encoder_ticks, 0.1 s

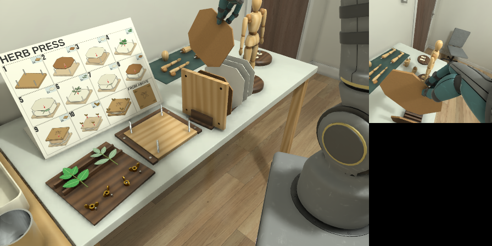R joints 37 11 -8 100 -36 44 105, 378 -391 306, 43 -14 -89, -47 -88 -9, 0, tips 13 33 104, 19 44 106, 3 46 105. Torso joints 579. Base. Camera 186 409 586, 29 -74 -61, -94 -34 -2
2464,2168,1959,3181,1643,2543,3243,0,13,33,104,19,44,106,3,46,105,579,0,0,2048

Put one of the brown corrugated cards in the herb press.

2466,2087,1960,3260,1743,2472,3359,0,15,50,98,17,32,101,4,40,102,579,0,0,2048
